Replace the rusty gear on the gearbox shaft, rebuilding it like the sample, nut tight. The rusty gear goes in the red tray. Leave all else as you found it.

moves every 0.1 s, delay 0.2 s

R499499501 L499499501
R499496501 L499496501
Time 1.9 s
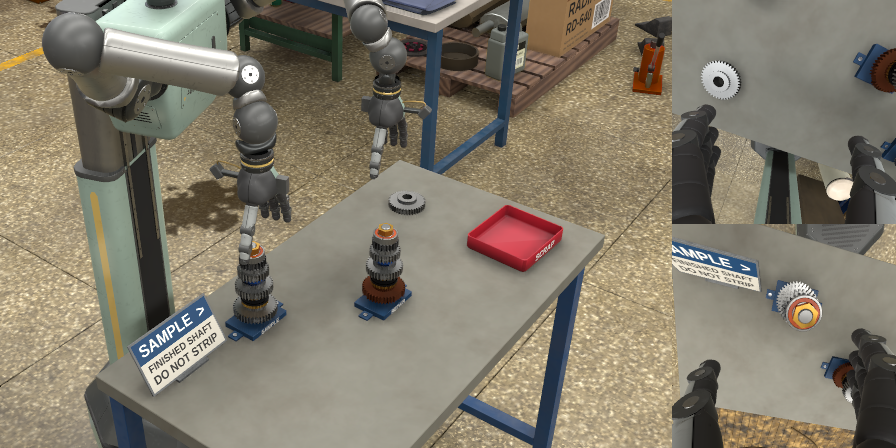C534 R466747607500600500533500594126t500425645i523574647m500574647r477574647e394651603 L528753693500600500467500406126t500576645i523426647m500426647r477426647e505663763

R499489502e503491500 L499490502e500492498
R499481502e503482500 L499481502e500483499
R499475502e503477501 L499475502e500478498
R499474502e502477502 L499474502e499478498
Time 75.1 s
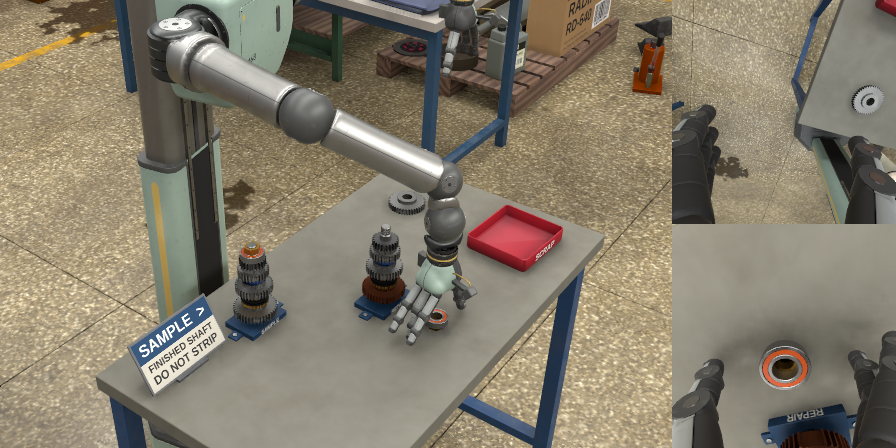C534 R552802613500600500424500436126t500427646i523596635m500573647r477600632e487694622 L576737783500600500457500410126t500576645i523426647m500426647r477426647e532657841

R496479502500502500500t500509499m500491499
R491466505500506500500t500510499m500490499
R485458510500510500500t500510500m500490500
R479456515500513500500t500508500m500489500
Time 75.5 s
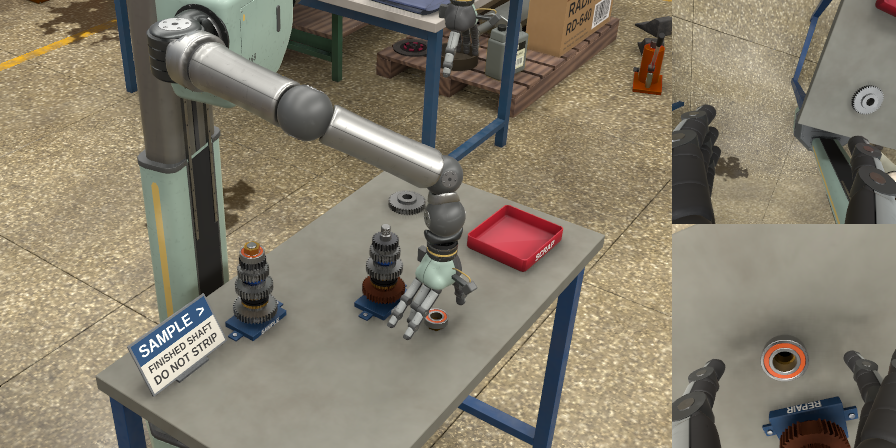C534 R551796614500600500422500437115t500433645i523603629m500565647r477602630e484687618 L576737783500600500457500410126t500576645i523426647m500426647r477426647e532657841

R475458519501516500500t500507500m500489500
R472460521501518501500t500506500m500488500
R471465521500518501500t500506499m500490500
R472469521500519501500t500507499m500495500e482477492
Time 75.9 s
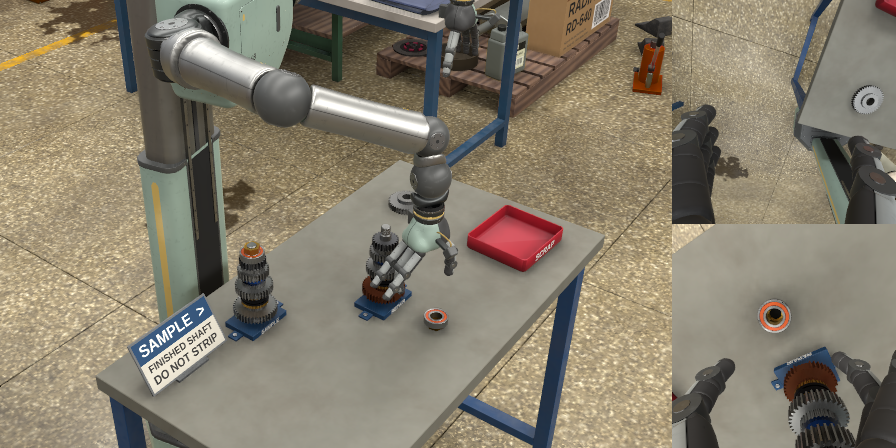C534 R542778620501600500410501456093t500442645i523603629m500553646r477602629e472677610 L576737783500600499457500410126t500576645i523426647m500426647r477426647e532657841

R473476521501518501500t500508499m500496500e485479495
R474483520501517501500t500508500e487483496
R478494516500514501500t500505501i500498502m500485499r500498501e492489498
R487505509500508501500t500498500i500499500m500499500r500500499e499497500
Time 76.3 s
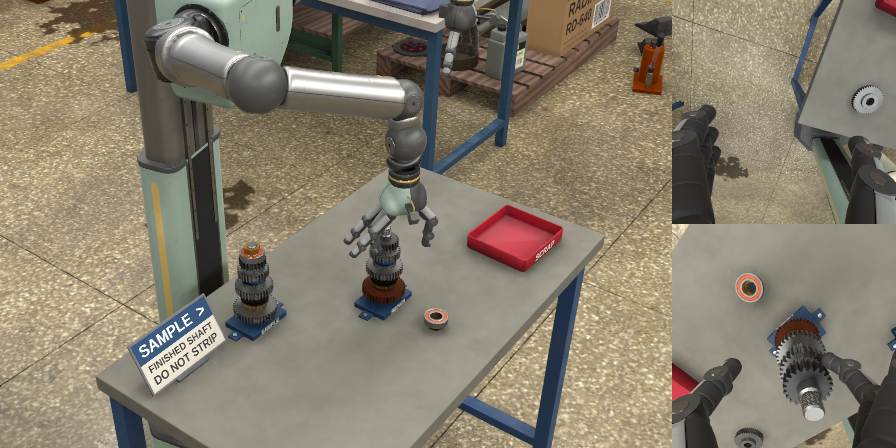C534 R532766628501600500402501478080t500448645i523603629m500546646r477602629e466670607 L576737783500600500457500410126t500576645i523426647m500426647r477426647e532657841

R494509503501503500500t500499500r500501499
Rt500501500m500504501
R499501500t500504500i500504496m500503500r500501500
Ri500504496
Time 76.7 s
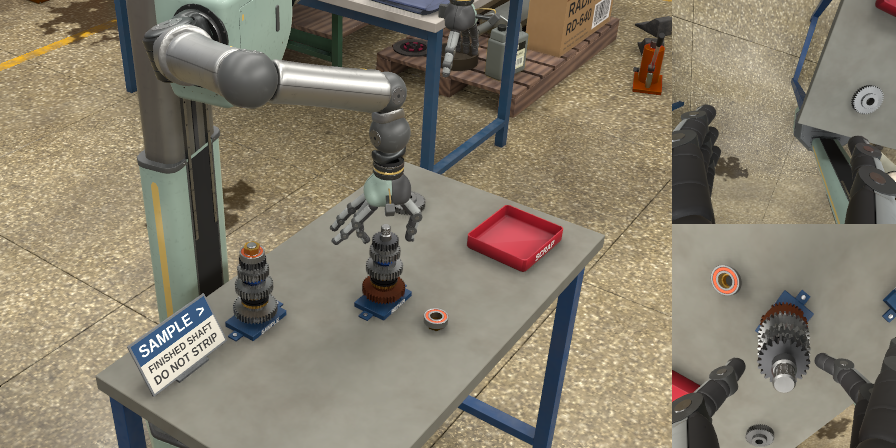C534 R526767633500600501400500492073t500450645i523599632m500542646r477602629e463668605 L576737783500600500457500410126t500576645i523426647m500426647r477426647e532657841

Ri500504496
Rt500502500m500496500
R498501501t500505500m500495500
R498501501499499501500m500495500
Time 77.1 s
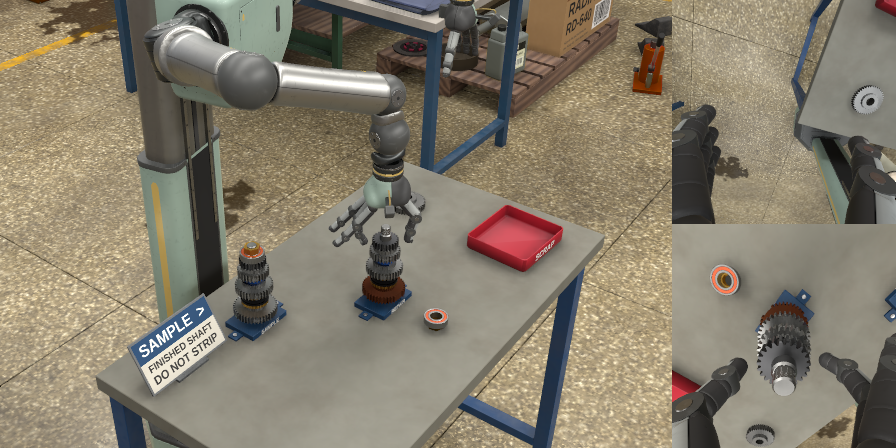C534 R526767633500600501400500492072t500454645i523599633m500543647r477603629e463669605 L576737783500600500457500410126t500576645i523426647m500426647r477426647e532657841

Rm500495500
Rt500505500m500495500
Rt500505500m500495500
Rm500495500
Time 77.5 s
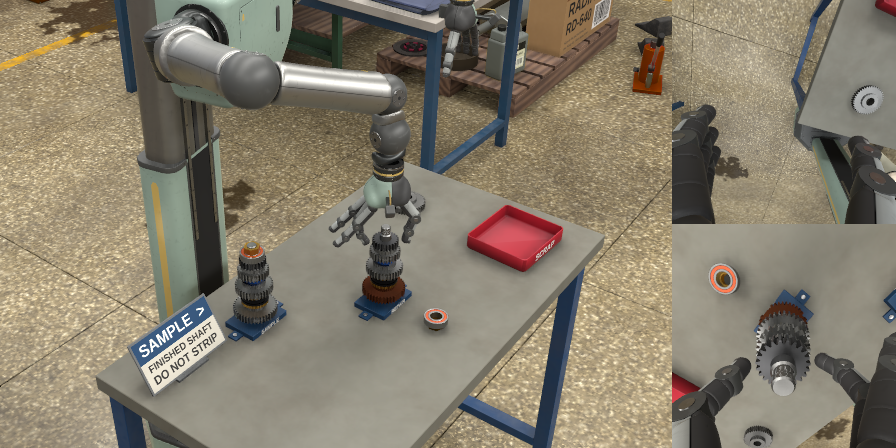C534 R526768633499600500400499491062t500458645i523598633m500537647r477602629e464668606 L576737783500600500457500410126t500576645i523426647m500426647r477426647e532657841

Rt500505500m500495500
Rt500505500m500495500
Rt500505500m500495500
Rt500505500m500499500
Rt500504499i500504496m500493498
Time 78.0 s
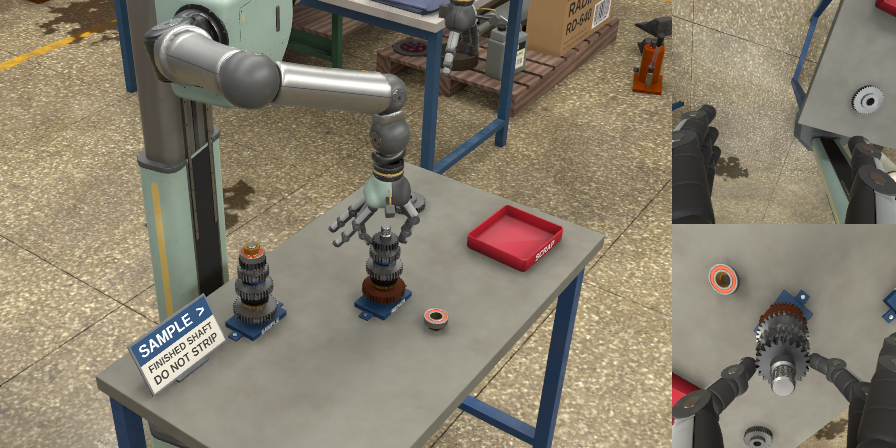C534 R526768633499600500400499491049t500464645i523598633m500531647r477602629e464668606 L576737783500600500457500410126t500576645i523426647m500426647r477426647e532657841

Rt500514497i500502498m500478494r500497502
Rt500523493i500499501m500464486r500494505
R499500500500501499500t500526492i500496503m500461484r500494505
Rt500527491i500495504m500461483r500494505
R499499500i500495504r500494505
Rt500526492i500495504r500493505
Rr500493505
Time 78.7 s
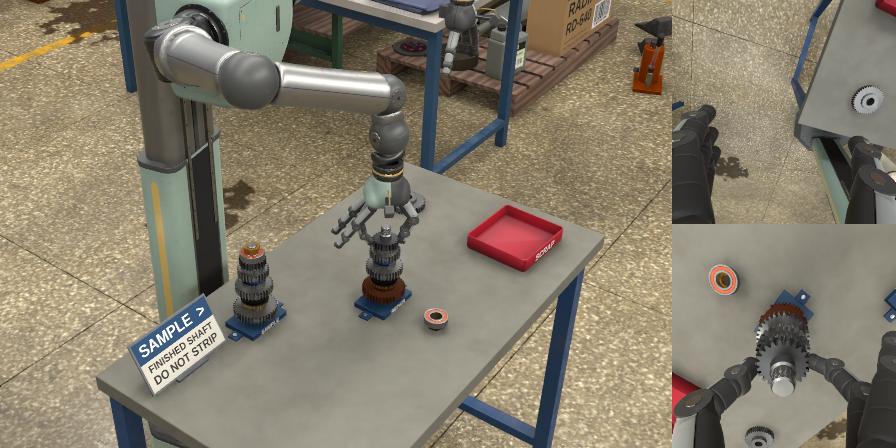C534 R526768633500600500400500492045t500467645i523594637m500529646r477595635e464669606 L576737783500600500457500410126t500576645i523426647m500426647r477426647e532657841

R499497500
R499492500
R499483500
R499472500
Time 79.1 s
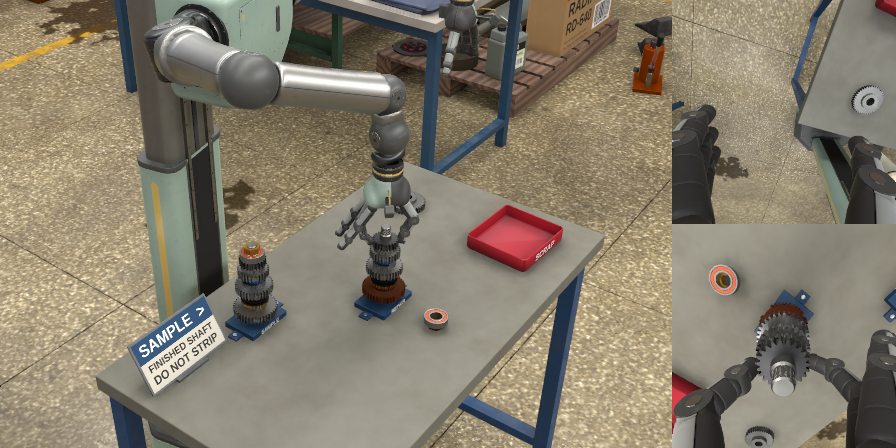C534 R526768633500600500400500492045t500467644i523588640m500530646r477589640e464669606 L576737783500600500457500410126t500576645i523426647m500426647r477426647e532657841

R499463500e496473507
R499459500e496469509
R498464496500501501500e495475507
R498475490500503501500e495481505
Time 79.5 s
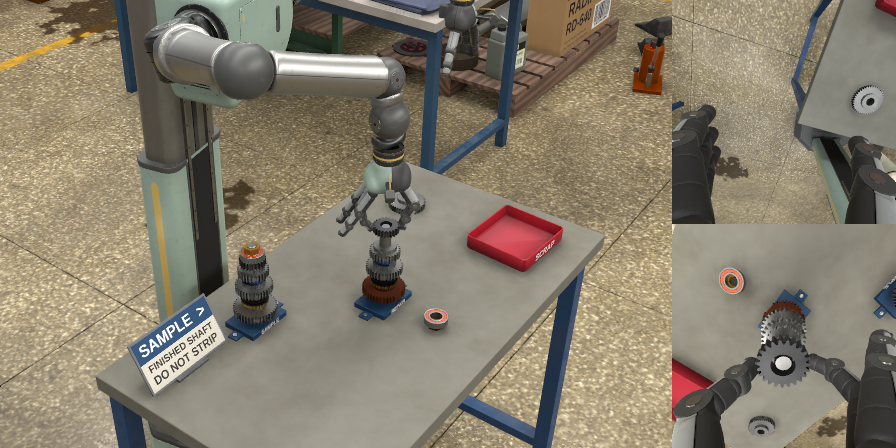C534 R526755633500600500400500492045t500467644i523588641m500530646r477588641e460658607 L576737783500600500457500410126t500576645i523426647m500426647r477426647e532657841

R498492481500506500500e495490502
R497510472500509500500e495504496
R496523465500510500500e496515492
R496530465500510500500e497523489
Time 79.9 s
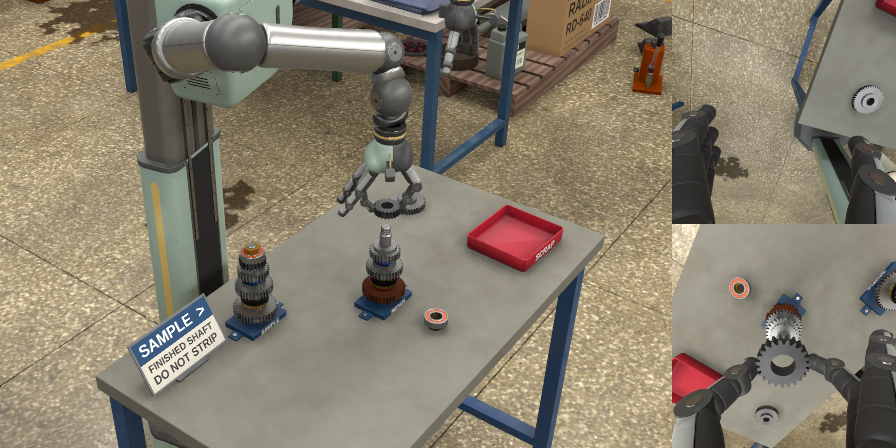C534 R526747629500600500400500497045t500467644i523588641m500530646r477588641e458653608 L576737783500600499457500410126t500576645i523426647m500426647r477426647e532657841

R495535467500511500500
R495537470500510500500
R496539474500508499500
R497541478499507499500
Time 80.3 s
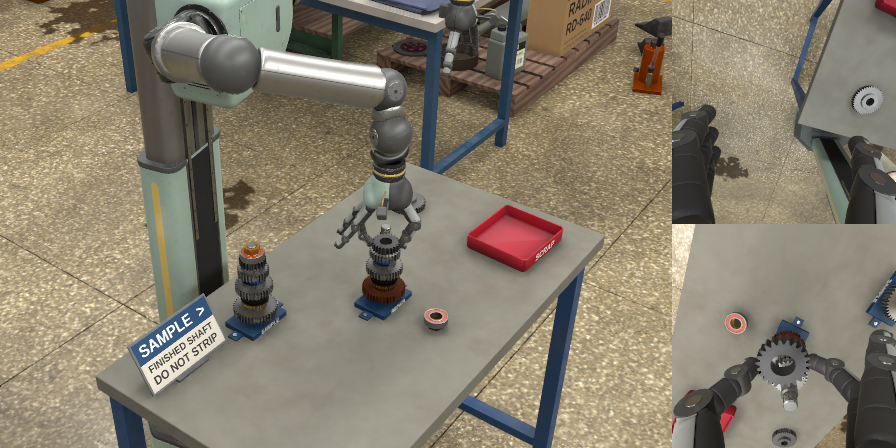C534 R525759614499600501401499513045t500467644i523588641m500530646r477588641e456662604 L576737783500600500457500410126t500576645i523426647m500426647r477426647e532657841

R498543482499506499500e506532496
R498545487500504500500
R497545491500503500500
R499544494
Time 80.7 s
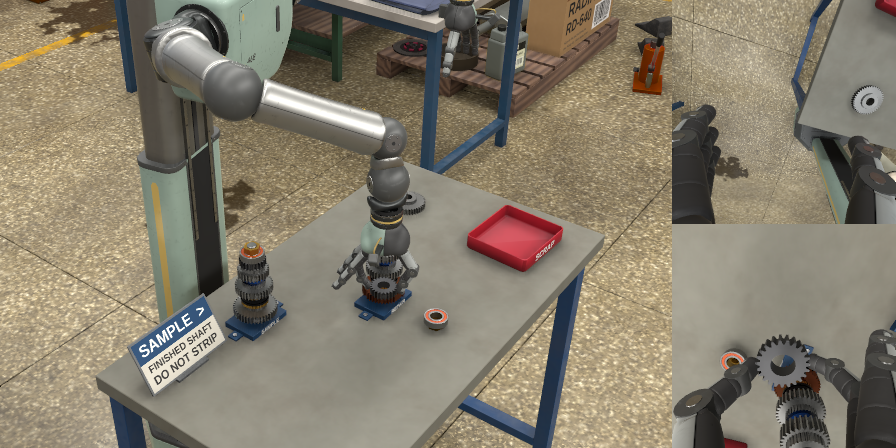C534 R524781603500600500403499524045t500467644i523588641m500530646r477588641e458677601 L576737783500600500457500410126t500576645i523426647m500426647r477426647e532657841

R499538498500501499500
R499529500
R499518500
R499509500
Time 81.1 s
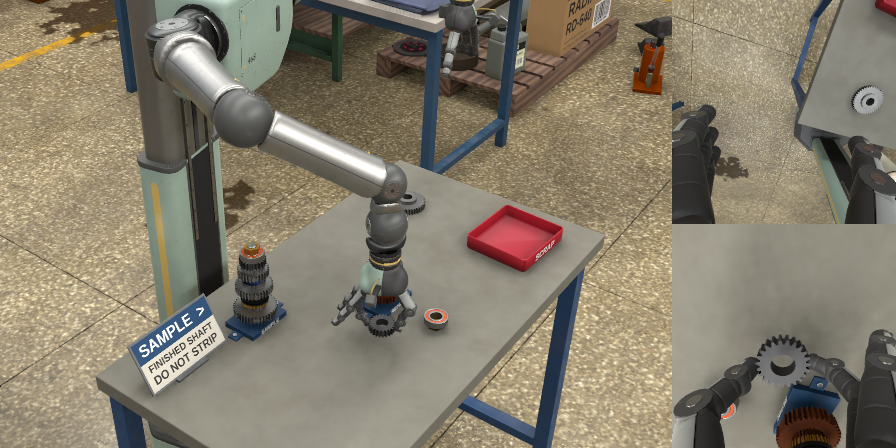C534 R524797601499600501404499526045t500467644i523588641m500530646r477588641e461685602 L576737783500600500457500410126t500576645i523426647m500426647r477426647e532657841

R499504501
R499503501
hold
hold
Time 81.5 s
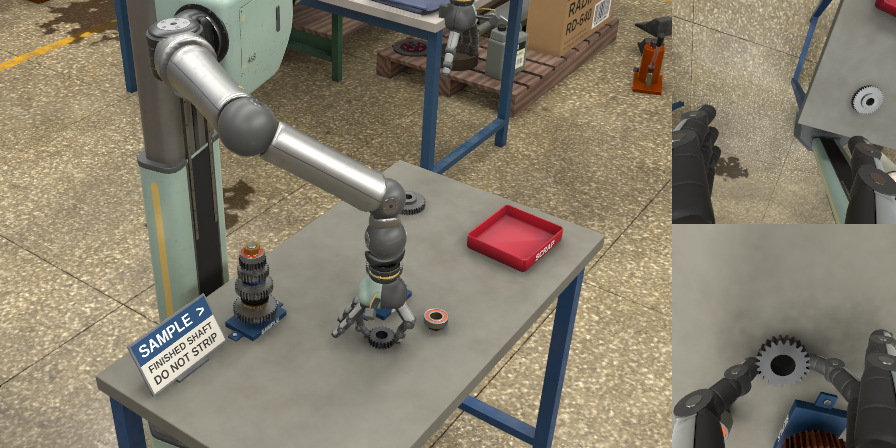C534 R524804601500600501404500526045t500467644i523588641m500530646r477588641e462689603 L576737783500600500457500410126t500576645i523426647m500426647r477426647e532657841

hold
R499499500t500513497i500501500m500479494
Rt500501500m500499500
R498499501500499500500t500499500m500501500
hold
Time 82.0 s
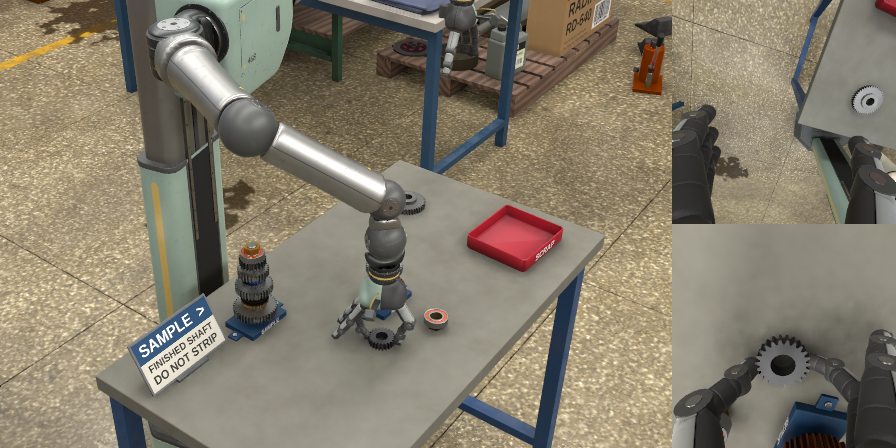C534 R524804601500600500404500526045t500467645i523588641m500530646r477588641e462689603 L576737783500600500457500410126t500576645i523426647m500426647r477426647e532657841

R499498500t500499500
R499497500500501500500m500500499
Rt500495500m500504500r500501499
Rt500491500i500507495m500510500r500508495
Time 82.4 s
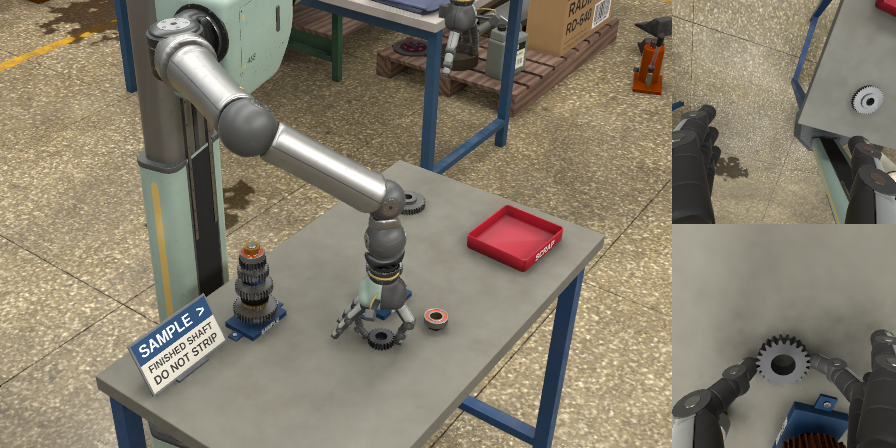C534 R524804601500600500403500526050t500465645i523588640m500532647r477588641e462689603 L576737783500600500457500410126t500576645i523426647m500426647r477426647e532657841

Rt500491500i500511492r500508494
Rt500495500i500511492m500506500r500510493
R499498500t500499500i500508493m500501500r500509493
R499494500t500498500i500505496m500503500r500507494
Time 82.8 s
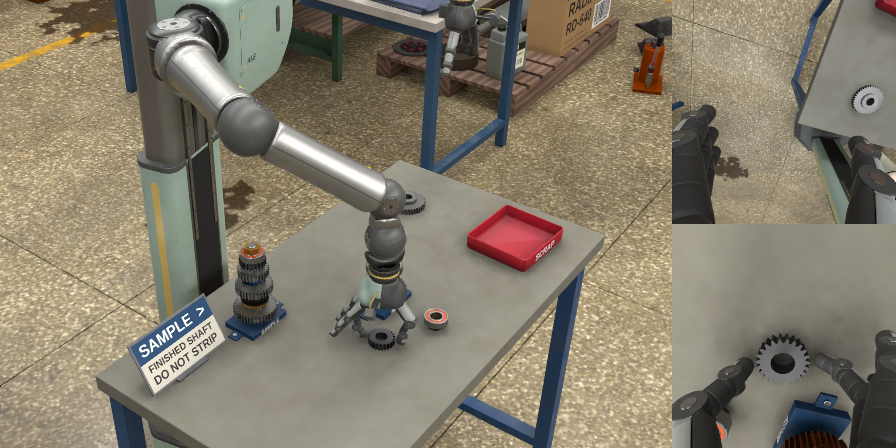C534 R524804601500600500404500526065t500457645i523595635m500540647r477594636e462689603 L576737783500600500457500410126t500576645i523426647m500426647r477426647e532657841

R499487502t500494500i500503497m500506500
R500475505500501500500t500493500m500507500r500502498
R500464510500502500500i500504496r500504497
R500457516500503500500m500503500e495475499
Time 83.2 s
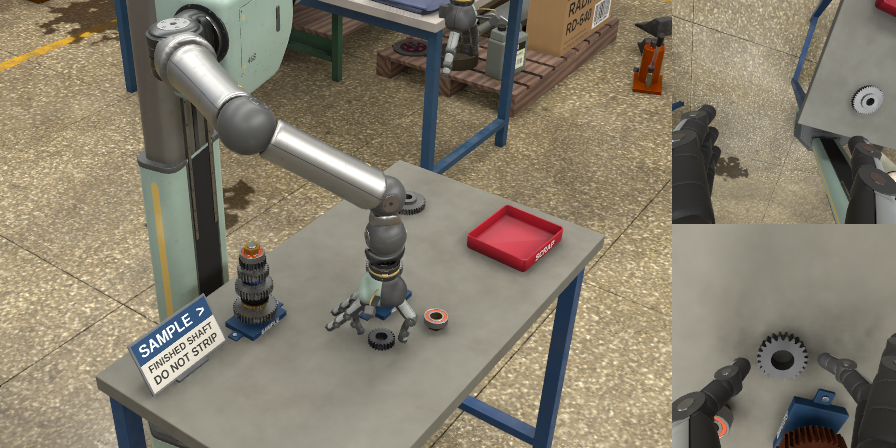C534 R524801601500600500404500527070t500456645i523599632m500543647r477600632e462688602 L576737783500600500457500410126t500576645i523426647m500426647r477426647e532657841

R501456522500503500500i500503498r500503497
R502456527500504500500r500501499
R501459530500505501500i500503497
R501461532500505501500
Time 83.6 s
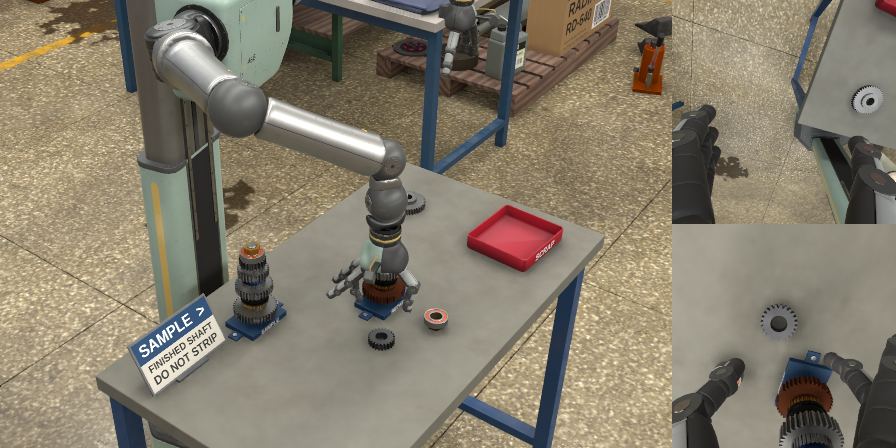C534 R525782609500600500405500531080t500450645i523601631m500548647r477603629e458676601 L576737783500600500457500410126t500576645i523426647m500426647r477426647e532657841

R502465534500505500500i500501499
R502475535500505500500
R502487533500505501500
R501507524
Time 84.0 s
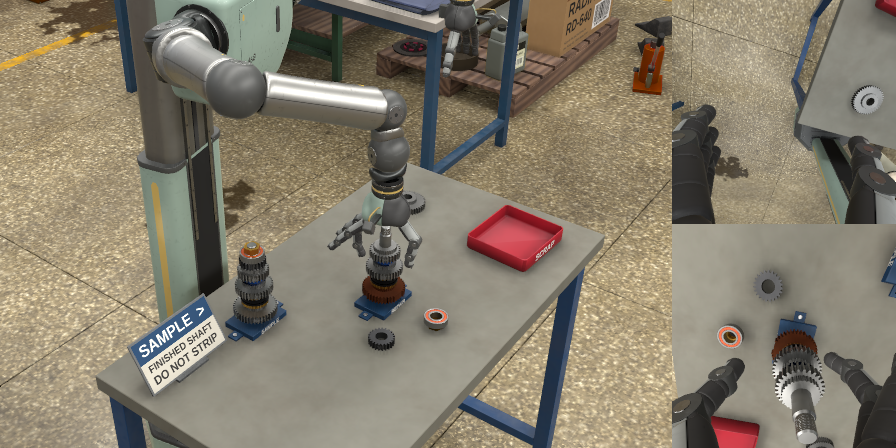C534 R526766623501600500408501539080t500450645i523602629m500548647r477603629e460669603 L576737783500600500457500410126t500576645i523426647m500426647r477426647e532657841

R500523516501502500500e512510504
R499524507
R499516501
R498508500
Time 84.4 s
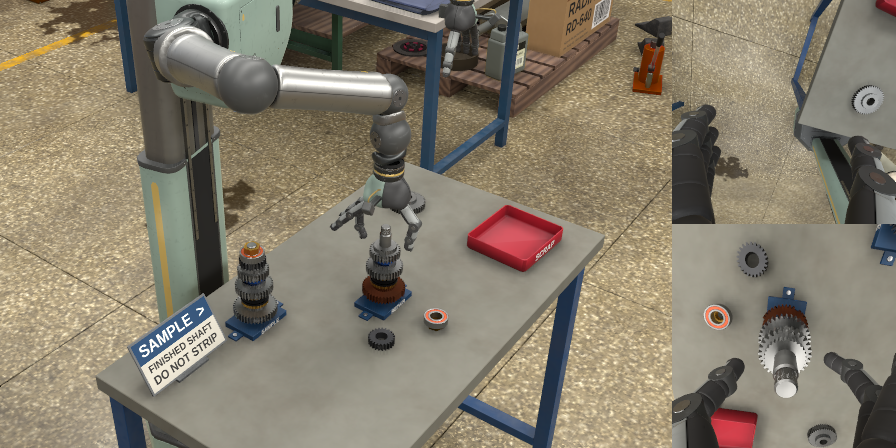C534 R526769633499600500410500543080t500450645i523603629m500548647r477603629e464671605 L576737783500600500457500410126t500576645i523426647m500426647r477426647e532657841

hold
R499499500
hold
hold
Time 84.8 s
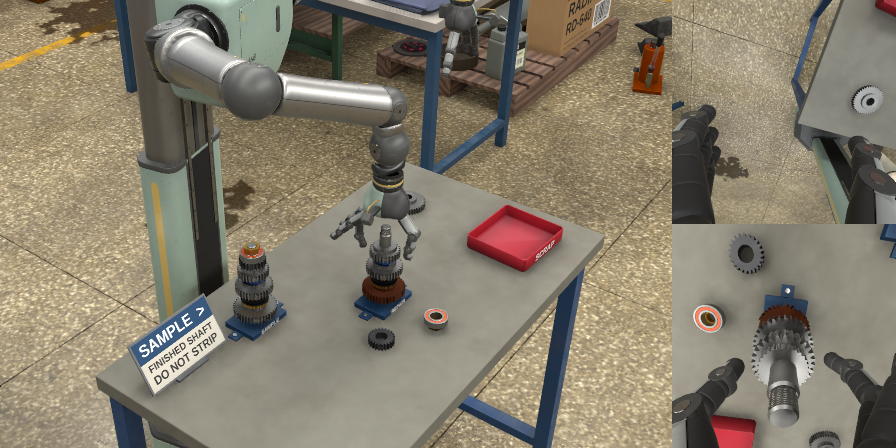C534 R526773633500600500410500543080t500450645i523603629m500548647r477603629e465673605 L576737783500600500457500410126t500576645i523426647m500426647r477426647e532657841

hold
hold
R499499499
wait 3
R498500500t500503500m500497500
R497500500t500505500m500495500
R497500500500499500500
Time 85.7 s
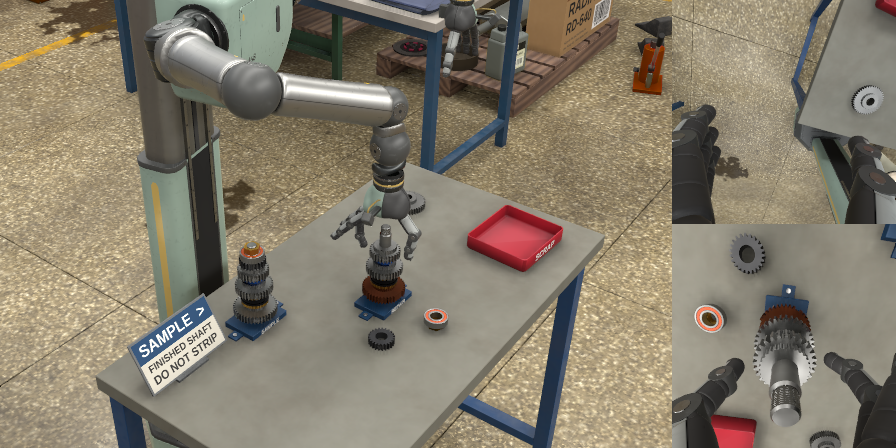C534 R527773633500600500410500543080t500450645i523603629m500548647r477603629e464673605 L576737783500600500457500410126t500576645i523426647m500426647r477426647e532657841

Rm500495500
Rt500502500m500495500
Rt500502500m500495500
Rt500503500m500495500
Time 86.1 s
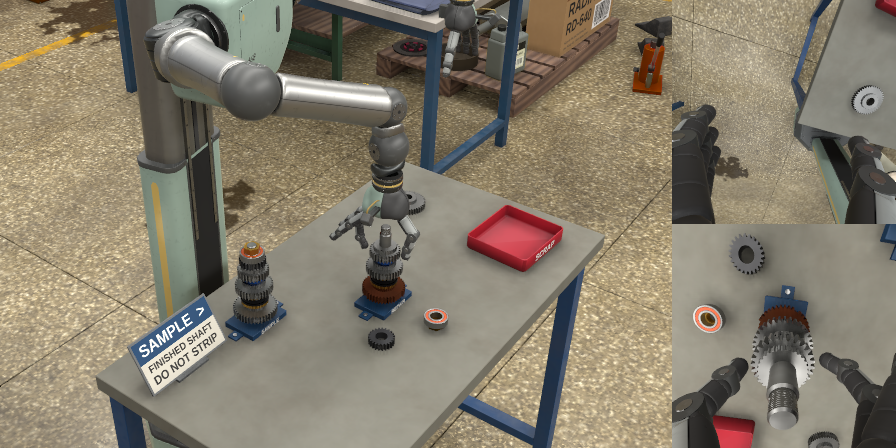C534 R526774633500600500409500542071t500454645i523603629m500543647r477603629e464673605 L576737783500600500457500410126t500576645i523426647m500426647r477426647e532657841

Rt500505500m500495500
Rt500505500m500495500
Rt500505500m500495500
Rt500505500m500495500
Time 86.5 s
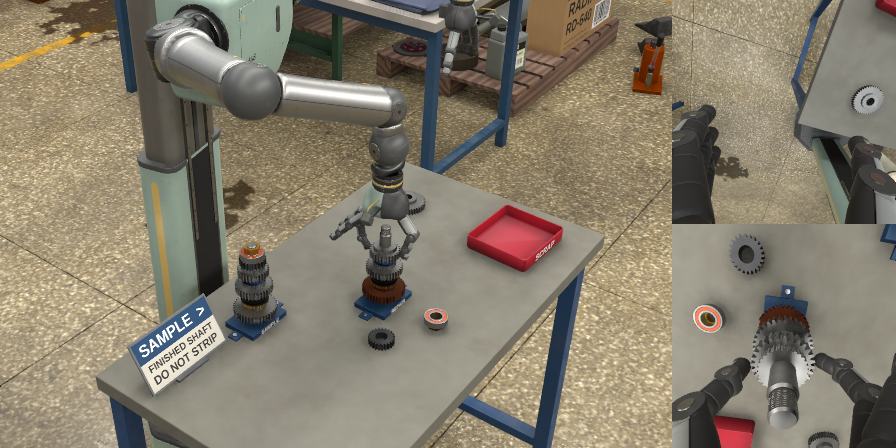C534 R526774633500600500409500542061t500458645i523603629m500537647r477603629e464673605 L576737783500600500457500410126t500576645i523426647m500426647r477426647e532657841

Rt500501500m500499500
Rt500510499i500497502m500484497r500497503
R499500500500501500500t500521495i500494505m500468490r500494505
Rt500529492i500494505m500457483r500494505
Ri500494505r500494505
Rt500530492i500494505m500457483r500494505
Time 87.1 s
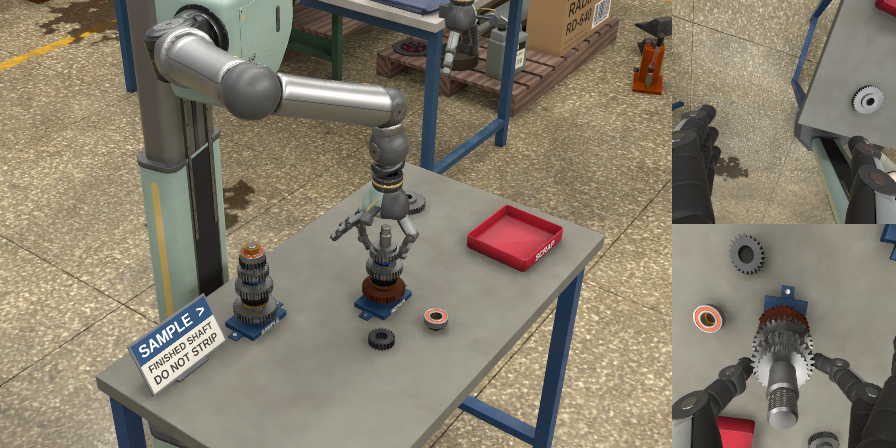C534 R526774633500600500409499542055t500461645i523600631m500534646r477601631e464673605 L576737783500600500457500410126t500576645i523426647m500426647r477426647e532657841

Rt500529492i500493505r500494505
R499498500i500493504r500493505
R499492500i500493504
R499484500i500493504
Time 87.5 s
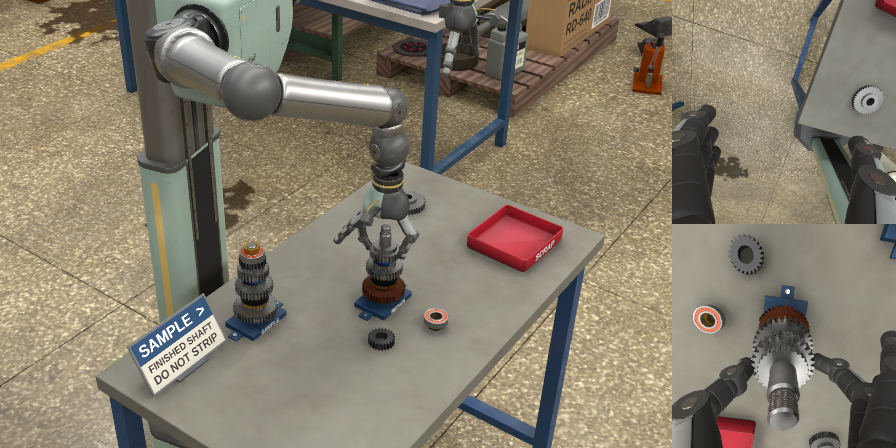C534 R526774633500600500410499543054t500462644i523593637m500534646r477594637e464673605 L576737783500600500457500410126t500576645i523426647m500426647r477426647e532657841

R499469500i500493504r500498501
R499456500i500493504r500498501e495469505
R499447500i500494503r500497502e494461508
R498447501i500495502r500496502e493460511
